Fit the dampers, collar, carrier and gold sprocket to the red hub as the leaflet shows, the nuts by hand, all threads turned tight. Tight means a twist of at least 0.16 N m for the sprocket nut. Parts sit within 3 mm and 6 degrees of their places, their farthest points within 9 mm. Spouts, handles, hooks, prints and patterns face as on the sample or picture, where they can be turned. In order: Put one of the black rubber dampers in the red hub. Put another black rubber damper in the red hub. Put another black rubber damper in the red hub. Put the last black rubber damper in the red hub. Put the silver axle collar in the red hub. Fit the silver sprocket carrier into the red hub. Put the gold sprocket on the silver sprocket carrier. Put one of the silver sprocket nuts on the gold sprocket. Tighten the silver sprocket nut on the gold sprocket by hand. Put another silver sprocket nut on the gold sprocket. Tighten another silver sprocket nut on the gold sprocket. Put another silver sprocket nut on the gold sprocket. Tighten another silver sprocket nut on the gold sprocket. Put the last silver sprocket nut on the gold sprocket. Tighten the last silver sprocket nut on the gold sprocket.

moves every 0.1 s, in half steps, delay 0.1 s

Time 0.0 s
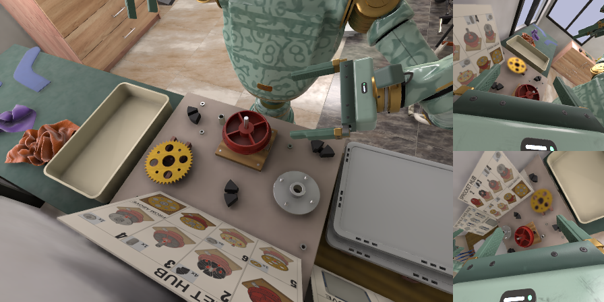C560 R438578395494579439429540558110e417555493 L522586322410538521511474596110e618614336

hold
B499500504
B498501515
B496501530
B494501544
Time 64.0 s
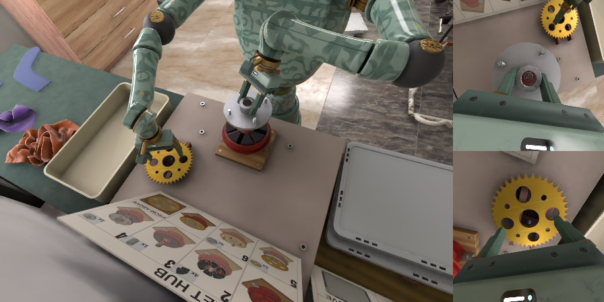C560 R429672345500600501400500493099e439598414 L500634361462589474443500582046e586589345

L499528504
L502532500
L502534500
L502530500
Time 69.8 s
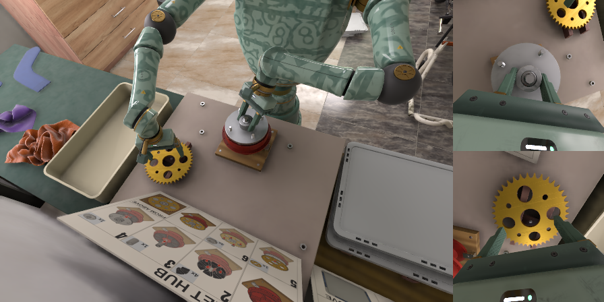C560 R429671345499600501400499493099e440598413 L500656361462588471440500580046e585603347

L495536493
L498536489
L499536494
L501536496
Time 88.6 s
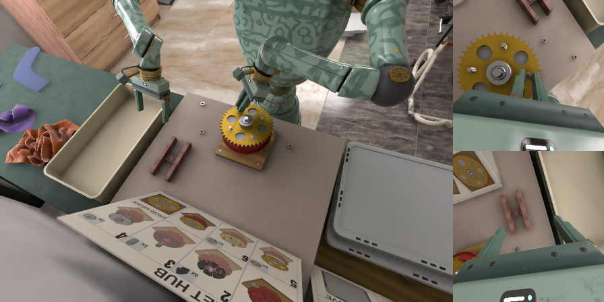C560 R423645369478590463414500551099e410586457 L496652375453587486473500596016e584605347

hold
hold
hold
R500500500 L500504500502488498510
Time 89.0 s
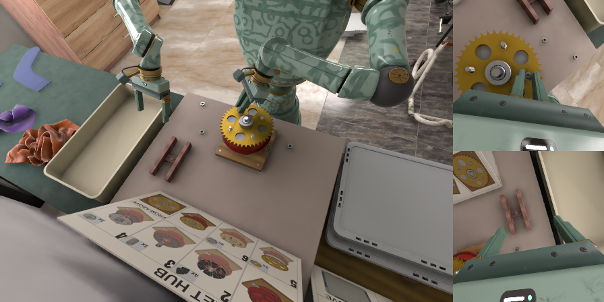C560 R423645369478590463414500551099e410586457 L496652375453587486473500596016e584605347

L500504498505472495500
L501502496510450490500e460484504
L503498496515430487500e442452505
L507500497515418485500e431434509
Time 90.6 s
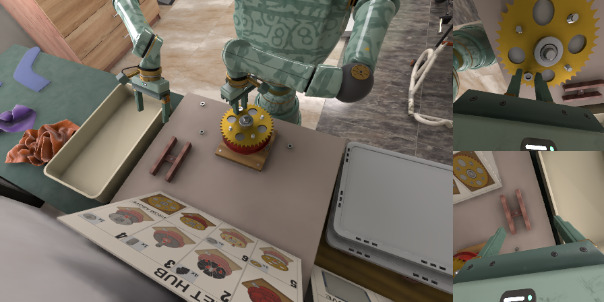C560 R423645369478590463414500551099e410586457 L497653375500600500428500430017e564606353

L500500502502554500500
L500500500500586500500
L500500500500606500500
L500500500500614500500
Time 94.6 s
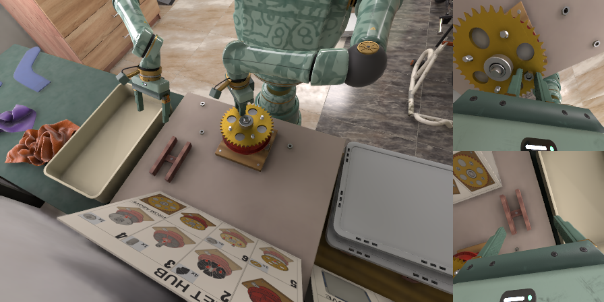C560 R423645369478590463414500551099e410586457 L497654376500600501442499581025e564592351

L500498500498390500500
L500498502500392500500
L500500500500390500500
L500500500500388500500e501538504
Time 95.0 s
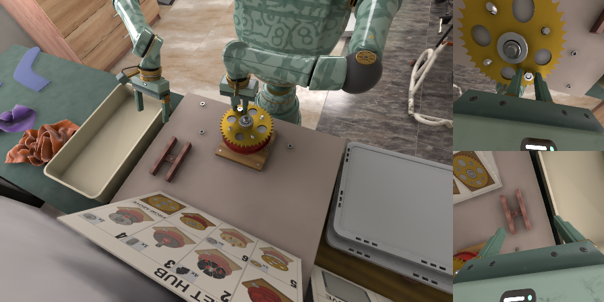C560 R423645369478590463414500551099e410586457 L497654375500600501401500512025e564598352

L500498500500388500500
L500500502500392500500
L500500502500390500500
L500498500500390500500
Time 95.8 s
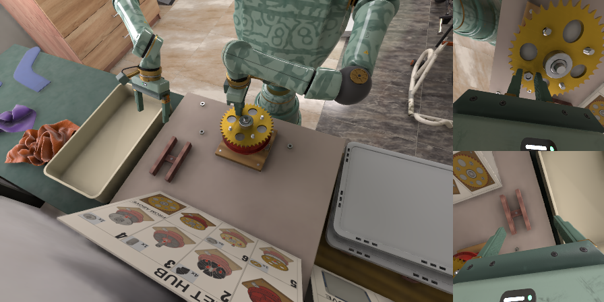C560 R423645369478590463414500551099e410586457 L497654375500600500486500401025e564609354

hold
L500500502500498500500
hold
hold
L502498500500528500475
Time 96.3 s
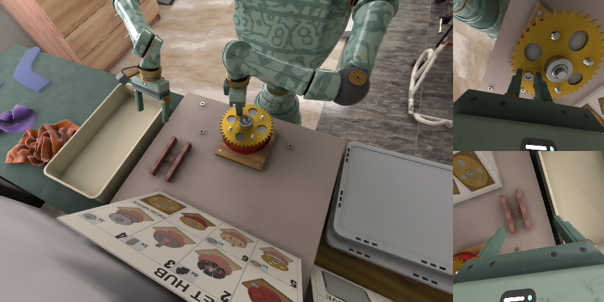C560 R423645369478590463414500551099e410586457 L497654375500600500489500401025e564609354

L502498500500558500500
L502500500500584500500
L502500500498600500500
L502500500498606500500
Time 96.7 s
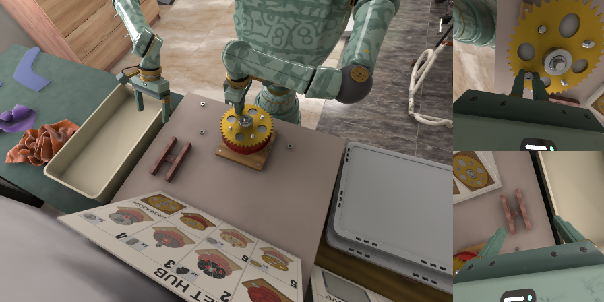C560 R423645369478590463414500551099e410586457 L497654376500600500444500417016e564604353

L502500500500608500500
L502502500500610500500
L502502500498608500500
L502502500498608500500
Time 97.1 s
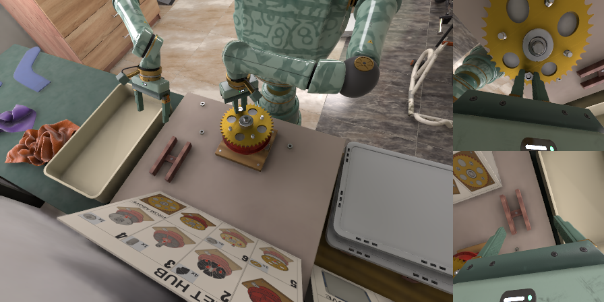C560 R423645369478590463414500551099e410586457 L497654376500600501401500483016e564597351

L502502500500610500500
L502502500500608500500e498480500
L502502500498608500500
L502502500500608500500
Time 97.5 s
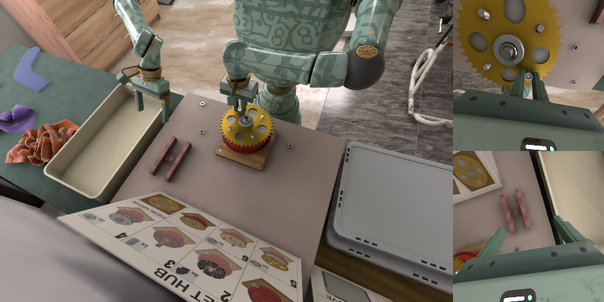C560 R423645369478590463414500551099e410586457 L497654376500600501420500561016e564591351

L502502500500608500500
L502504500500610500500
L502504500500610500500
L502504500500610500500
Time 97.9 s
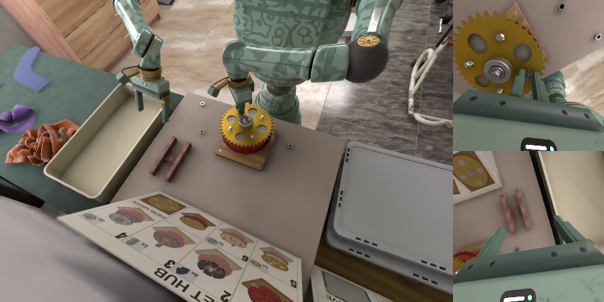C560 R423645370478590463414500551099e410586457 L497654376500600501499500600016e563586352

L502504500500610500500
L502504500500608500500
L502504500500608500500
L502504500500610500500e495490503
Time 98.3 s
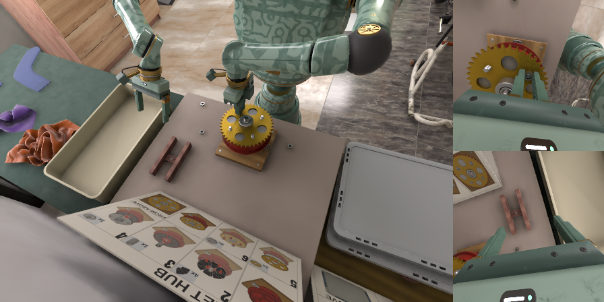C560 R423645369478590463414500551099e410586457 L497654375500600500565500576016e562581353

L502504500500608500500
L504504501500608500500
L504504501500606500500
L504506501500592498500
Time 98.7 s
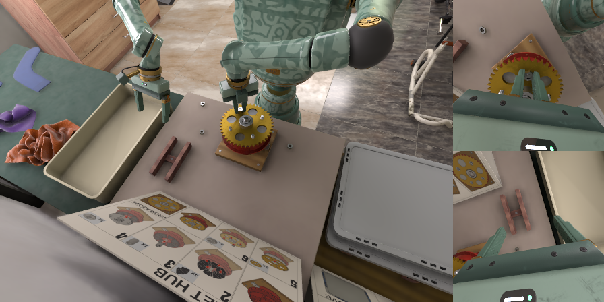C560 R423645370478590463414500551099e410586457 L497654375500600500600500495016e561578353

L504506501498564500510
L504504501500510500509
L500500500500456500500
L500498500500416500500
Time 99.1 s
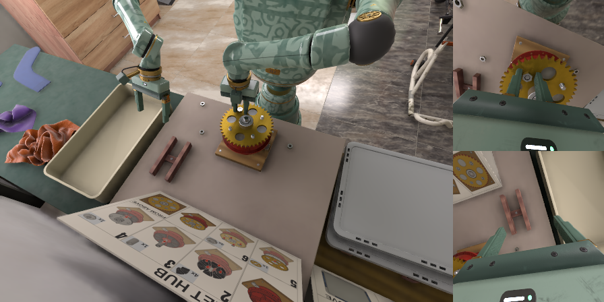C560 R423645369478590463414500551099e410586457 L497655375500600500599500484025e561577353

L500496502500394500500
L500496502500386500500
L500498500500384500500e505524495
L500498500500386500500
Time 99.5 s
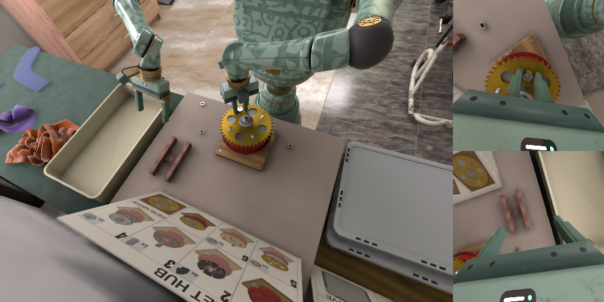C560 R423645369478590463414500551099e410586457 L497654375500600500585500553025e562581353

L502498500500384500500
L502500502500384500500
L500500502500384500500
L500500500500384500500
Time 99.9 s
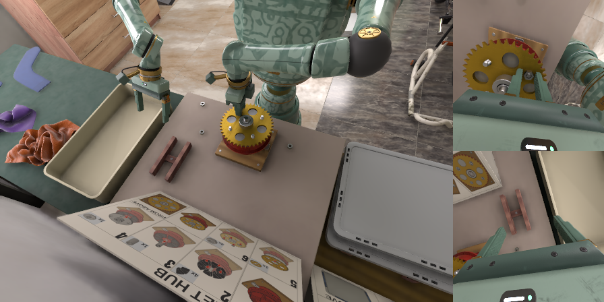C560 R423645369478590463414500551099e410586457 L497654376501600501504499600025e563586352

L500498500498386500500
L502498502498384500500
L500498502500384500500e507532497
L500500502500386502500
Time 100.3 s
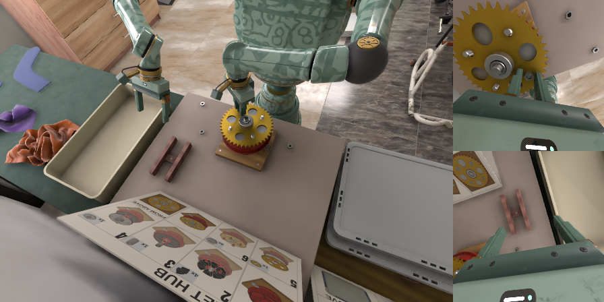C560 R423645369478590463414500551099e410586457 L497654375500600501427500568025e564591351

L500500500500386500500
L500498500500384500500
L502500500500384500500
L502500502500384500500
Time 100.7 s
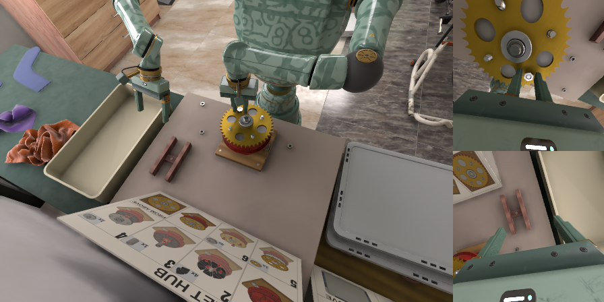C560 R423645369478590463414500551099e410586457 L497654375500600500401500489025e564597351

L500500500500386500500
L500500500500402500500
L500500500500430500475
L502498502500488500500
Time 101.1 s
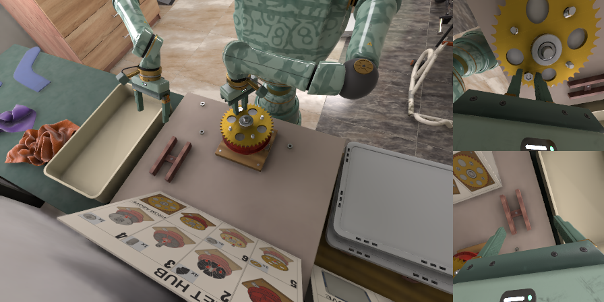C560 R423645369478590463414500551099e410586457 L497654375500600500432500427020e565603352

L502500502500544500500
L500500500500584500500e498482498
L502500500500608500500
L502500500498614500500
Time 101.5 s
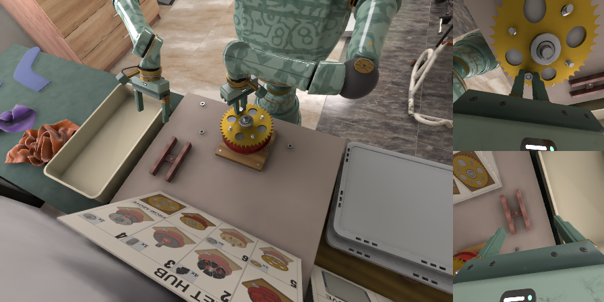C560 R423645369478590463414500551099e410586457 L497654375499600501404500472016e565599352

L502500500498614500500
L502500500500616500500
L502500500500616500500
L502500500498616500500
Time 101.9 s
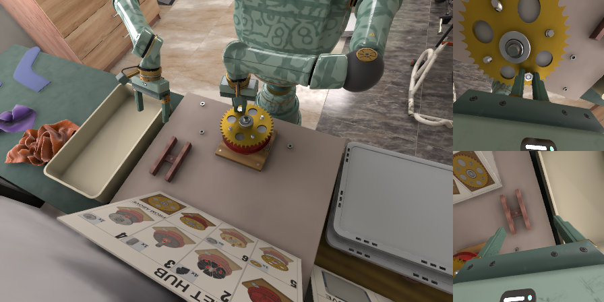C560 R423645369478590463414500551099e410586457 L497654375500600501411499545016e564592351

L502502500498616500500
L504502501500614500500e500480500
L504502501500616500500
L504502501498616500500
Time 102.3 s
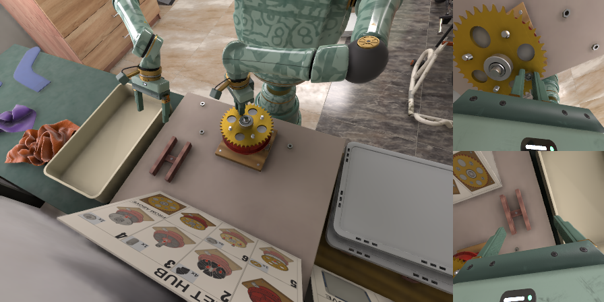C560 R423645370478590463414500551099e410586457 L497654376500600501488499599016e563587352

L504502501498614500500
L504502501500616498500
L504502499500616498500
L504502499500614500500
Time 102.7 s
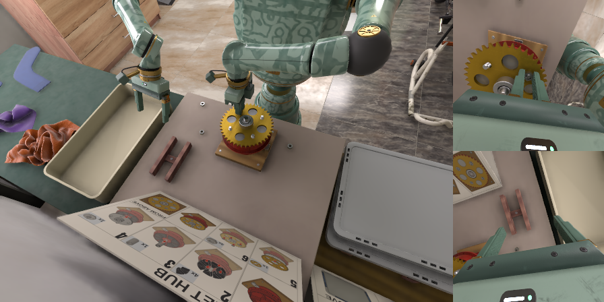C560 R423645369478590463414500551099e410586457 L497654376500600500559500581016e562581353

L504502499498614500500
L504504499498616500500e493488505
L504504499498614498500
L504504499498596498500
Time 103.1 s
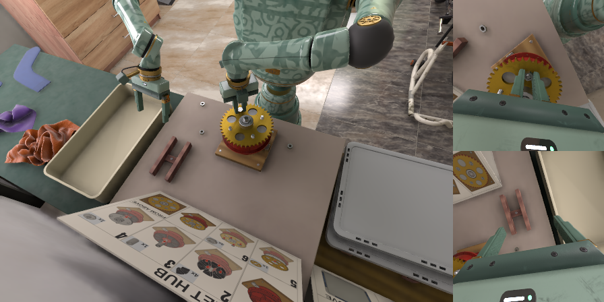C560 R423645370478590463414500551099e410586457 L497654376500600500600500498016e561578353

L504504499498576500500
L504504499498542500500
hold
hold
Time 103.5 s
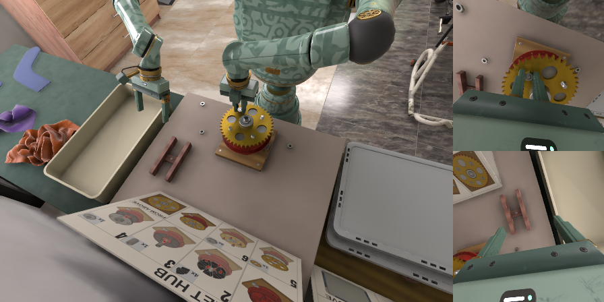C560 R423645370478590463414500551099e410586457 L497654376500600500593500463016e561576354

L502502498500472498510
L502502500500440500509
L500502500500414500500
L500498502500398500500
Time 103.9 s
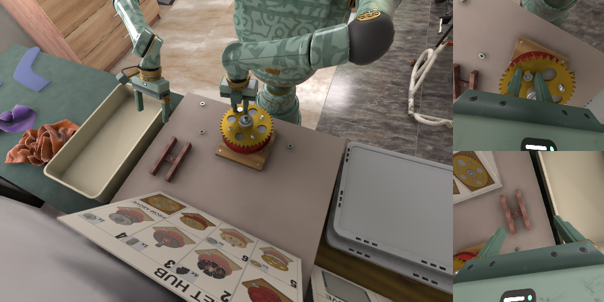C560 R423645369478590463414500551099e410586457 L497654375500600500600500500025e561578353

L500498502498388500500
L502498502498390500500e505522495
L502498500500390500500
L502498500500390500500
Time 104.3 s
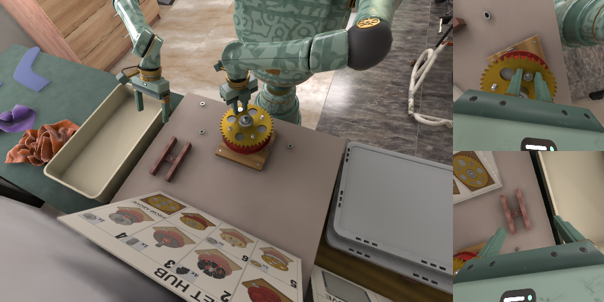C560 R423645369478590463414500551099e410586457 L497654376501600500575500567025e562582353

L500498500500390502500
L500498502500388502500
L500500500500388500500
L500500500500388500500
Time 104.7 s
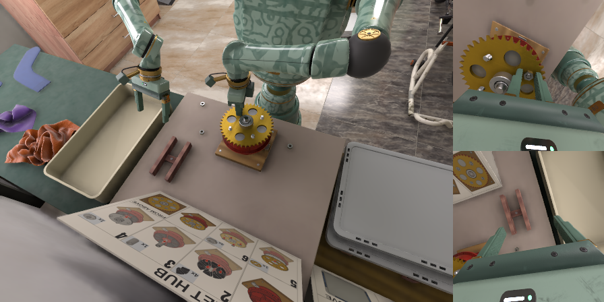C560 R423645369478590463414500551099e410586457 L497654376500600501491499600025e563586352

L500500500500388500500
L502498502500388500500
L502498502500388500500
L500500502500390500500
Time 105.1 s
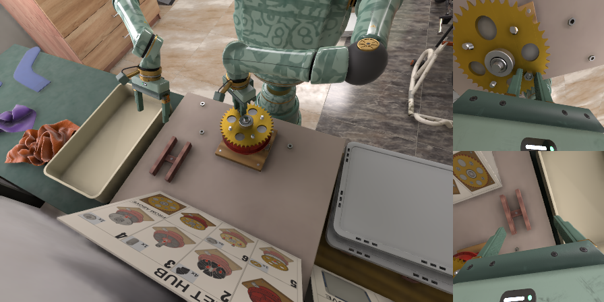C560 R423645369478590463414500551099e410586457 L497654376500600501426500568025e564591351

L500500500500390500500e504534501
L500500500500388500500
L502500500500386500500
L502500500500392500500
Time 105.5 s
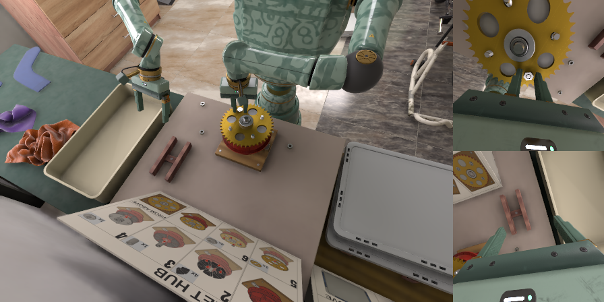C560 R423645369478590463414500551099e410586457 L497654375500600500402500480025e564598352

L500498500500408500500
L500498500500434500475
L502500502500488500500
L502500502500542500500
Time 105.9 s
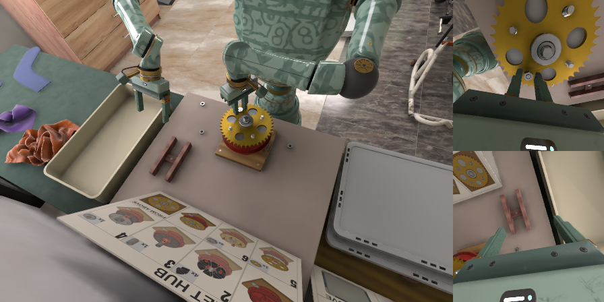C560 R423645369478590463414500551099e410586457 L497654375499600500420500440016e565601352

L502500502500582500500
L502500502500604500500
L502500502498612500500
L502502502498612500500
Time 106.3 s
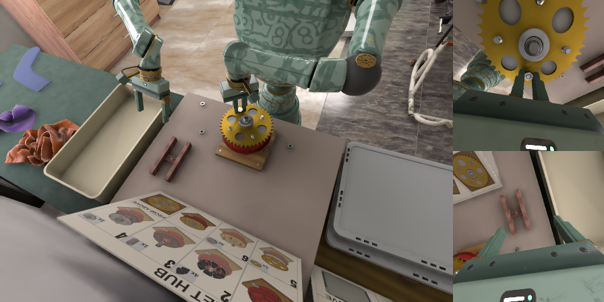C560 R423645369478590463414500551099e410586457 L497654375500600501400500495016e564595351

L502502502500612500500e496478499
L502502502500614500500
L502502502498612500500
L502502502498610500500
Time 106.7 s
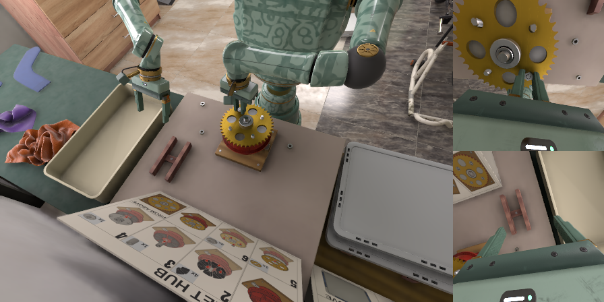C560 R423645369478590463414500551099e410586457 L497654375500600501437499578016e564590351

L502502502498612500500
L502502500498612500500
L502502500500612500500
L502504500498612500500
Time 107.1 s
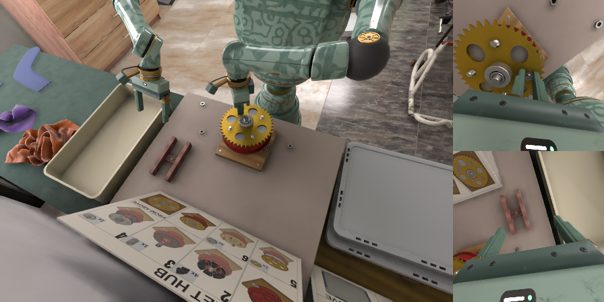C560 R423645369478590463414500551099e410586457 L497654376500600501505499600016e563584352

L502504500498610500500e495488503
L502504500500612498500
L502504500500612498500
L502504500498610500500
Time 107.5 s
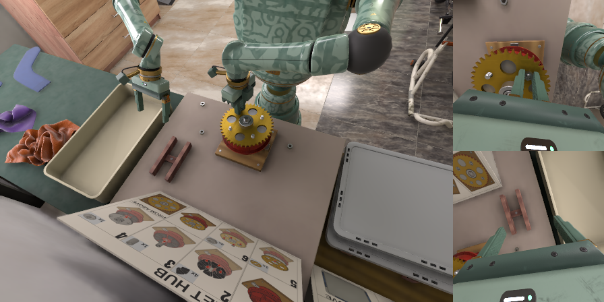C560 R423645369478590463414500551099e410586457 L497654376500600500578500563016e562580353

L502504500498612500500
L502504500498610500500
L502504500500592498500
L502504500500568498510
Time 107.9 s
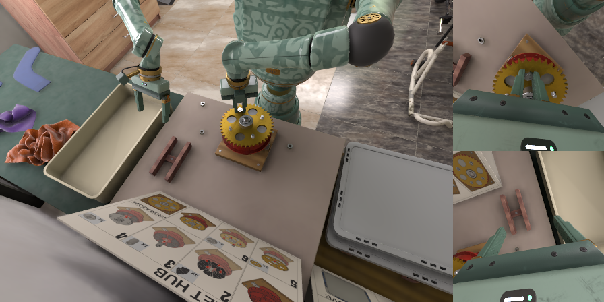C560 R423645369478590463414500551099e410586457 L497654376500600500599500488016e561577354

L502504500498512500509
L502504500498456500500
L500498500500416500500
L500496500500394500500
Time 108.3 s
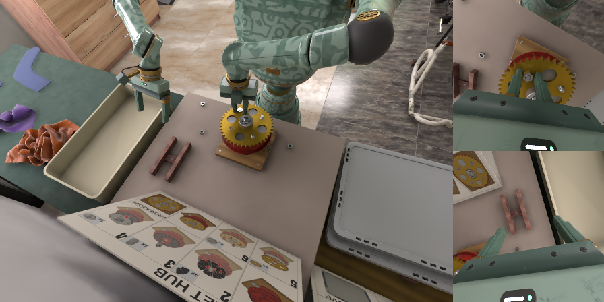C560 R423645369478590463414500551099e410586457 L497655376500600500600500502025e561578354

L502498500500386500500
L502498500500384500500e507524493
L500498502500384502500
L500498502500384500500
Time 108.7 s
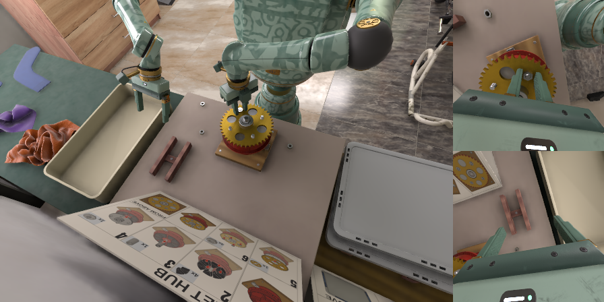C560 R423645369478590463414500551099e410586457 L497654376501600500572499570025e562582352

L502498500500384500500
L500500500500384500500
L500500500500384500500
L502498502500384500500
